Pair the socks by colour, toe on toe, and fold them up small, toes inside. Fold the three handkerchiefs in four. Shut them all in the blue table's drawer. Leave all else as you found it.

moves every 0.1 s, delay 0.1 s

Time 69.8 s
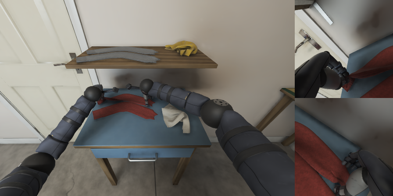C539 R502624397501600506517494598058t515510624i521583626m504583626r487584621l472586610e557569316 L429612394487593535532537413000t513461625i519448626m504450626r488453622l472451610e409607289 E500538

R500506500
R500504500499500501500
hold
R500503500500500500500t501500500
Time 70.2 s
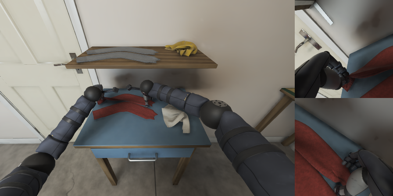C538 R502625397500600505517495599057t514511624i521583626m504583626r487584621l472586610e557570316 L429612395487593535532537413000t513461625i519448626m504450626r488453622l472451610e409607289 E500538

hold
Rt501504500i500496500m500496500r500496500l500497500
Rt501512500i500488500m500488500r500488500l500489500
Ri500488500m500488500r500488500
Rt501512500i500487500m500487500r500488500l500490499
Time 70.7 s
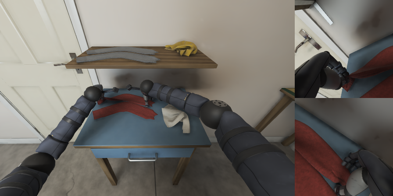C538 R501624397501600505516495599041t515517625i521573626m504573626r487574621l472576610e557570316 L429612395487593535532537413000t513461625i519448626m504450626r488453622l472451610e409607289 E500538

Rt500511500i500494500m500494500r500495500l500490500
Rt500511500i500494500m500494500r500495500l500495500
Rt500504499i500497499m500498499r500492500l501492500
Rt501508498i500493499m500495499r500490500l501492500
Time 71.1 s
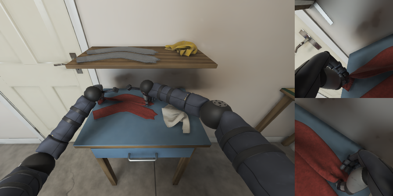C538 R501624397501600505516495599026t515525625i521566626m504566626r487567621l472568609e557570316 L429612395487593535532537413000t513461625i519448626m504450626r488453622l472451610e409607289 E500538

Rt501511497i500491498m500494499r500491500l500491500
hold
hold
Ri500498500m500498500r500498500l500498500
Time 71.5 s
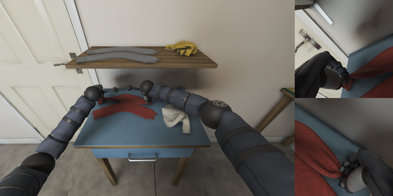C539 R502625397501600505516495598009t516535622i521557624m504560624r487557622l472559609e557570316 L429612394487593535532537413000t513461625i519448626m504450626r488453622l472451610e409607289 E500538

Rt500499500r500498500
Rt500497501r500498500l501498500
Ri500500501r500498500l501498500
Rt500497502r500498500
hold
Rt500498501m500499501l500499500
Rr500498500l500498500
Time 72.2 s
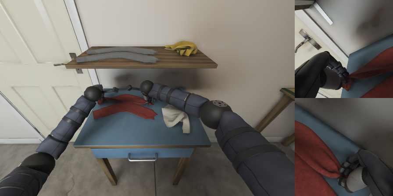C539 R502625397501600505516495598009t516533624i521556625m504557625r487553622l473555610e557570316 L429612394487593535532537413000t513461625i519448626m504450626r488453622l472451610e409607289 E500538

Rt500498500m500498500
Ri500499500r500498500l500498500
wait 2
Rt500503500i500498500m500499500
Rt500507499i500496499m500498500
Rt501510497i500495498m500497499
Rt501509497i500495498m500497499r500499500l500499500
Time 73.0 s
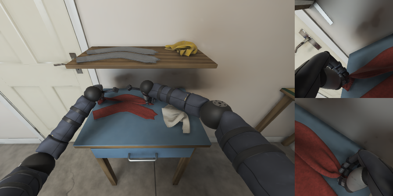C539 R502625397501600505517495598004t515536623i521553625m504555625r487551622l473553610e557570316 L429612394487593535532537413000t513461625i519448626m504450626r488453622l472451610e409607289 E500538

Rt501507498
Rm500498500
Rr500499500
Ri499495499l500499500
Rr500499500
Rm500498499
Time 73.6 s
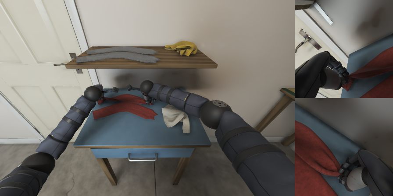C539 R502625397501600505517494598001t516537623i521553625m504553625r487549622l472551610e557570316 L429612394487593535532537413000t513461625i519448626m504450626r488453622l472451610e409607289 E500538

Rt500507498i500495498r500499500l500499500
Rm500498499
hold
R500500500
R500498500501500500500
R500496500
R500494499501500499500
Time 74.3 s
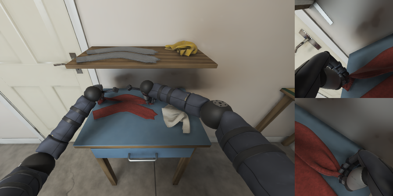C539 R502624397501600506517494598000t516537623i521553625m504553624r487549622l472550610e558570316 L429612394487593535532537413000t513461625i519448626m504450626r488453622l472451610e409607289 E500538

R500494499502500499500
R500494500502500500500
R501493499503500500500
R501491497505500499500
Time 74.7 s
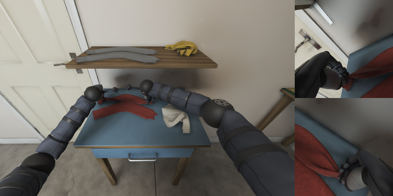C539 R502621397502599511516489598000t516537623i521553625m504553624r487549622l472550610e559568316 L429612394487593535532537413000t513461625i519448626m504450626r488453622l472451610e409607288 E500538

R502490496507500499500
R501489496507500499500
R501489496507500499500
R501490495507500498500
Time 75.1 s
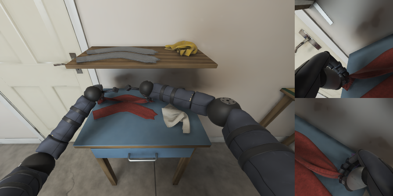C539 R502617396503598520516480597000t516538623i521553625m504553624r487549622l472550610e564567316 L429612394487593535532537413000t513461625i519448626m504450626r488453622l472451610e409607289 E500538

R501490495507500498500
R501489495507500499500
R501492496506500500500
hold
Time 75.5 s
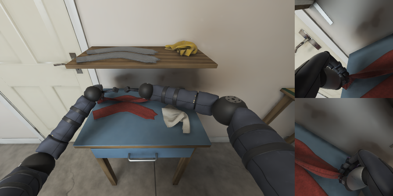C539 R503612394505595530516469594000t515538623i521553625m504553624r487549622l472550610e567565316 L429612394487593535532537413000t513461625i519448626m504450626r488453622l472451610e409607289 E500538

R500500500
hold
hold
hold
hold
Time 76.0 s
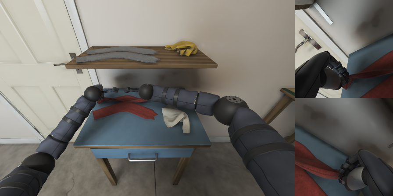C539 R503612394505595530516469594000t515538623i521553625m504553624r487549622l472550610e567565316 L429612394487593535532537413000t513461625i519448626m504450626r488453622l472451610e409607289 E500538

R500500494 L500500494
R501500489500500499500 L500500488
R501499486 L500500486
R500499486 L500499486
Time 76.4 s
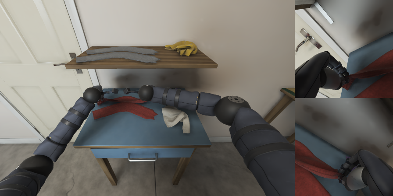C539 R503612390505595531516469594000t515538623i521553625m504553624r487549622l472550610e569565315 L429613390487593535532538413000t513461625i519448626m504450626r488453622l472451610e407608286 E500538

R500500487 L500500486
R500500487 L500500487e491501493
R500500486 L500500487
R500500486 L500499487
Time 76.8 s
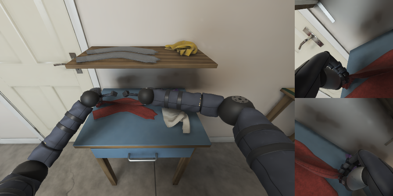C539 R503612384505595531516469594000t515538623i521553625m504553624r487549622l472550610e571565315 L429612385487593535532538413000t513461625i519448626m504450626r488453622l472451610e404609283 E500538

R500499487 L500499487
R500499487 L500500486
R500500487 L500501486
R500500488 L500500488
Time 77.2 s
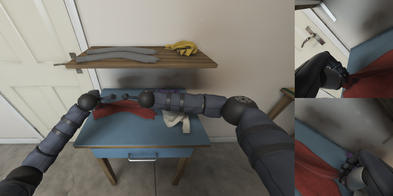C539 R503612379505595531516469594000t515538623i521553625m504553624r487549622l472550610e573565315 L429612379487593535532538413000t513461625i519448626m504450626r488453622l472451610e402610279 E500538

R500500492 L500500493
hold
hold
L501500500
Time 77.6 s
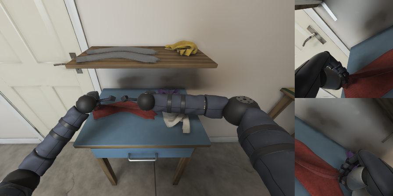C539 R503612377505595531516469594000t515538623i521553625m504553624r487549622l472550610e574565315 L429612377487593535532537413000t513461625i519448626m504450626r488453622l472451610e401611278 E500538

hold
hold
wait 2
R500502496 L500502496
R500504493 L500504492
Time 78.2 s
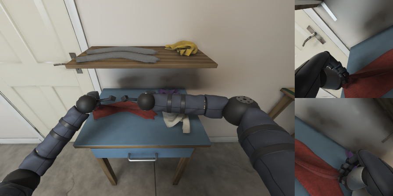C539 R503612376505595530516469594000t515538623i521553625m504553624r487549622l472550610e574565314 L429613376487593535532537413000t513461625i519448626m504450626r488453622l472451610e401611277 E500538

R500505491 L499504490
R500504491 L500504490
R500505491e501507499 L500505490
R500505492 L500505490
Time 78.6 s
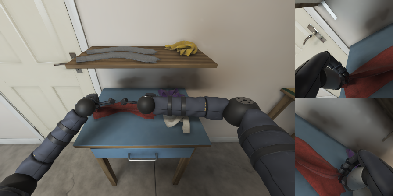C539 R503614373505595531516469594000t515538623i521553625m504553624r487549622l472550610e575567314 L429615373487593535532537413000t513461625i519448626m504450626r488453622l472451610e399612274 E500538

R500505493498500501500 L499505492498500499500
R499506494496500501500 L500506494495500498500
R499507495495500501500 L500507495494500498500
R499508496495500501500 L501507495495500498500
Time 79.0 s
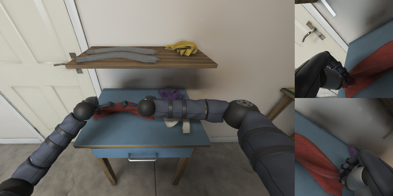C539 R503617370504596527516473595000t515538623i521553625m504553624r487549622l472550610e575568314 L429617369488594531533533411000t513461625i519448626m504450626r488453622l472451610e399613273 E500538

R500507496496500501500 L500507494495500498500
R500507495496500500500 L500507494494500498500
R500507495496500500500 L500507494494500498500
R499506495496500501500 L501506495495500498500
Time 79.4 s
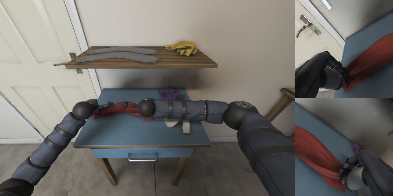C539 R502620368504598521516479596000t515538623i521553625m504553624r487549622l472550610e575570314 L429621366491597523534525409000t513461625i519448626m504450626r488453622l472451610e399613272 E500538

R500504497497500501500 L500504497497500499500
L500501499
R500500500
hold
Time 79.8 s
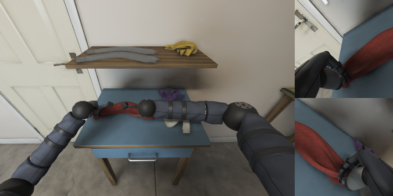C539 R502622367503598517516483597000t515538623i521553625m504553624r487549622l472550610e575570314 L429622365493598519534521408000t513461625i519448626m504450626r488453622l472451610e399613272 E500538

hold
R500500500499500500500 L500500500499500500500t504475490i500516494m501506497r500499500
R500500501498500500500t500499500i500504500m500506501r499509502l498508502 L500500500498500499500t503487495i501505498m500497499r499491501l498492502
R500500501498500500500t500483502i500520502m500516502r499522502l497524502 L500500501498500499500t502511500i502484502m500483501r498476502l497479502
R500500501498500501500t500473502i500526501m500527501r500532500l500532500 L500500501498500499500t502527499i504469500m500472500r500470501l500467500
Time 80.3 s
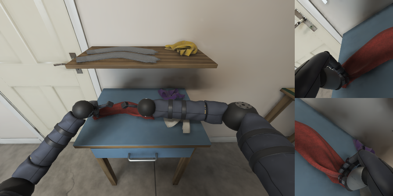C539 R502622367503599515517484597004t515537623i521555625m504556625r487554623l471555611e575570314 L429622365494598518534519408000t513462625i518448626m504448625r487448623l471446611e399613273 E500538

R500500501498500501500t500475501i500523500m500521500r500523499 L500500501498500499500t501531499i502467499m500471500r500472499l502473498
R501500501498500500500i500515499m500516499r502511498l502512498 L500499500498500499500t500521499i501479497r502485498l503484498
R500500501498500500500r501507499l502506498 L500500500498500500500t500508499r501492498l502493498
R500500501497500501500 L499500501498500500500t500501500i500498500
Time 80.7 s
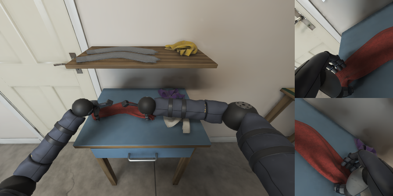C539 R502622367502599512517487598057t515510625i521582625m504582625r487580622l472584610e575570314 L429622365495599515535516407059t515491624i521416626m504417625r487417622l472415610e399612274 E500538

R500500501m500501500 L499500501498500499500
R501500501498500500500l500501500 L500499500498500499500
R500500501498500500500 L500500500498500499500
R500500501498500500500 L500500501498500499500
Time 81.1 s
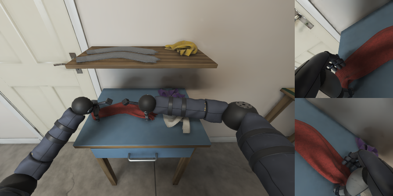C539 R502622368501600508517492598060t515509624i521584625m504585625r488585622l473587609e575570314 L429622366496599511535512407060t515491624i521415626m504416625r488415621l472413609e400612276 E500538

R500501501497500501500 L500500501498500499500
R500500502 L500500500498500499500
R501500501499500500500 L500500500498500500500
hold
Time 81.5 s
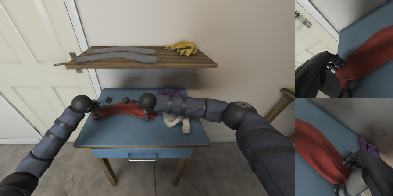C539 R502622368501600505517495598060t515509624i521584625m504585625r488585622l473587609e575569314 L429622366497600508535509407060t515491624i521415626m504416625r488415621l472413609e400611277 E500538

hold
R501493498500499500500 L500494499500502500500
R502487496500497500500 L499487497500505500500
R502484495500497500500 L497484497501506500500
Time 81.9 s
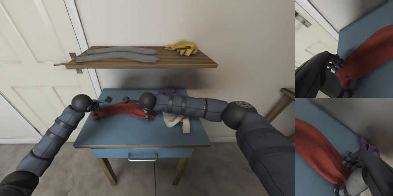C539 R503620367501600505515495599060t515509624i521584625m504585625r488585622l473587609e576568314 L429621365497600508533508406060t515491624i521415626m504416625r488415621l472413609e399610277 E500538

R502484495500497500500 L497485497500506500500
R503485495500497500500 L497485497500506500500
R503485496500497500500 L498485497500506500500
R502485495500497500500 L498485497500505500500
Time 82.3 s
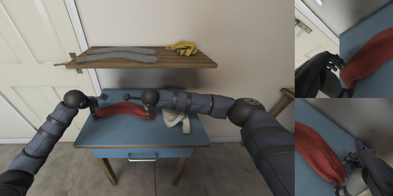C539 R504614365501600506511494599060t515509624i521584625m504585625r488585622l473587609e579564313 L428614364498600509524509403060t515491624i521415626m504416625r488415621l472413609e397607277 E500538

R502486495500498500500 L498485497500505500500
R501491497500499500500 L499491498e494494500
hold
R500500500
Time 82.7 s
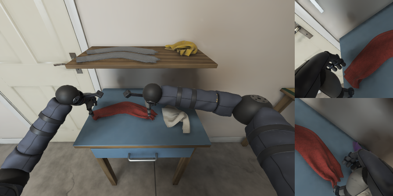C539 R504609364500600506508494600060t515509624i521584625m504585625r488585622l473587609e580562313 L427609363498600509518509402060t515491624i521415626m504416625r488415621l472413609e395605278 E500538

hold
Rt500496500i500504500m500504500r500504500l500504500
R500502502499501500500t500488500i500513500m500512500r500513500l500511497
R500505505499502500500t500480499i500520499m500520500r500517500l499516494
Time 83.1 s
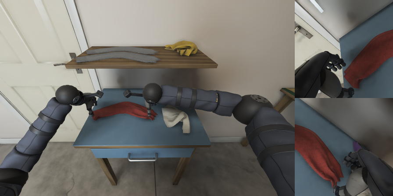C539 R504610365501600505509495599077t515501625i521593626m504593625r488594622l472595607e580562313 L427609363498600509518509402060t515491624i521415626m504416625r488415621l472413609e395605278 E500538

R499506506499503500500t500483499m500517500r500517500
R499506505500504500500l500507496
R499506505500504500500i500502499
R499506505500503500500
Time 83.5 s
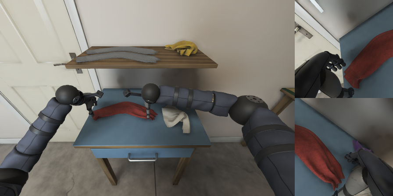C539 R504612367501600504514496599096t515488623i522605624m504606625r487607622l473602603e577564314 L427609363498600509518509402060t515491624i521415626m504416625r488415621l472413609e395605278 E500538

R500505506499503500500
R500505506499503501500
R500505505500503501500
R499506505500503500500
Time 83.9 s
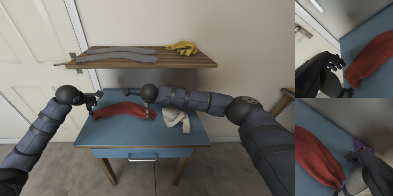C539 R504614369500600503518497598096t515488623i522606624m504606625r487607622l473602603e576565314 L427609363498600509518509402060t515491624i521415626m504416625r488415621l472413609e395605277 E500538

R499506505499503500500
R499505505499503500500
R500505506500504500500
R500505505500503500500
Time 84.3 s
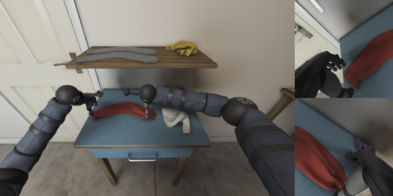C539 R503617371500600502523498597096t515488623i522606624m504606625r487607622l473602603e573566315 L427609363498600509518509402060t515491624i521415626m504416625r488415621l472413609e395605277 E500538

R499503503500502500500
hold
hold
hold
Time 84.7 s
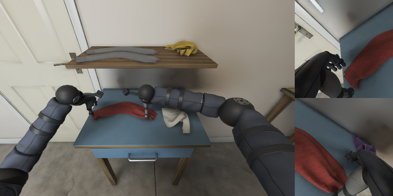C539 R503618372500600502525498597096t515488623i522606624m504606625r487607622l473602603e572566315 L427609363498600509518509402060t515491624i521415626m504416625r488415621l472413609e395605277 E500538

hold
R501504500
R501509500
R500512500
R500512499
R500511499
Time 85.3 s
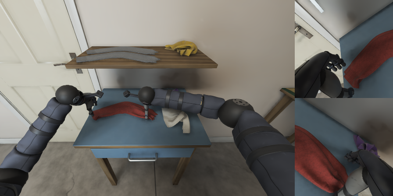C539 R503622372500600502525498597096t515488623i522606624m504606625r487607622l473602603e571569315 L427609363498600509518509402060t515491624i521415626m504416625r488415621l472413609e395605277 E500538

R500510500
R500506500
hold
hold
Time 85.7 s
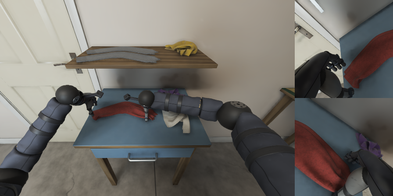C539 R503625372500600502525498597096t515488623i522606624m504606625r487607622l473602603e571570314 L427609363498600509518509402060t515491624i521415626m504416625r488415621l472413609e395605277 E500538

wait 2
R500500500
hold
Rt500508502i499492502m500496500r500496500l500496502
Rt500509502i499490502m500495500r500495500l500495503
Rt500508501m500495500l499495502
Rt500505500i500495500m500495500r500496500l499495502
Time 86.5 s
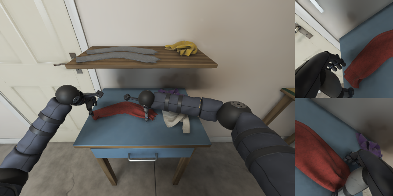C539 R503625372500600502525498597089t515495625i521597626m504602625r488602622l473597606e571570315 L427609363498600509518509402060t515491624i521415626m504416625r488415621l472413609e395605278 E500538

Rt500504500i500496500m500495500r500496500l500499501
Rt500505500i500496500m500495500l500494502
Rt500506500i500496500m500495500r500496500l501489502
Ri500496500m500495500r500496500l500495502
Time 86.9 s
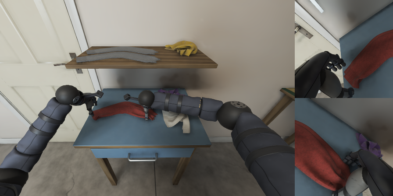C539 R503625372500600502525498597080t515499624i521592626m504595625r488598622l473588610e571570315 L427609363498600509518509402060t515491624i521415626m504416625r488415621l472413609e395605278 E500538

Rt500506500i500496500m500495500r500496500l500497500
Rt500506500i500496500m500495500r500496500l500497499
Rt500507500i500496500m500495500r500496500l500497499
Rt500506500i500496500m500495500r500496500l500497499
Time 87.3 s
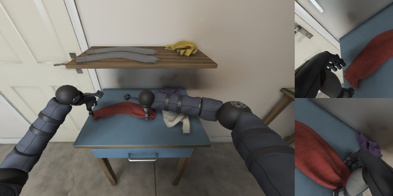C539 R503625372500600502525498597070t515503624i521587626m504589625r488593622l473583609e571570315 L427609363498600509518509402060t515491624i521415626m504416625r488415621l472413609e395605278 E500538

Rt500507500i500496500m500495500r500496500l500495500
Ri500496500m500495500r500496500l500494500
Rt500507501i500496500m500495500r500496500l500494500
Rt500506501i500495500m500495500r500496500l500494500
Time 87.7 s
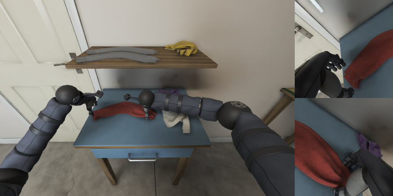C538 R503625372500600502525498597059t515508624i521581626m504582625r488587622l473576609e571570315 L427609363498600509518509402060t515491624i521415626m504416625r488415621l472413609e395605278 E500538

Rt500506500i500495500m500495500r500496500l500494500
Rt500505500i500495500m500495500r500495500l500495500
Ri500495500m500495500r500495500l500495500
Rt500505500i500494500m500495500r500495500l500495500
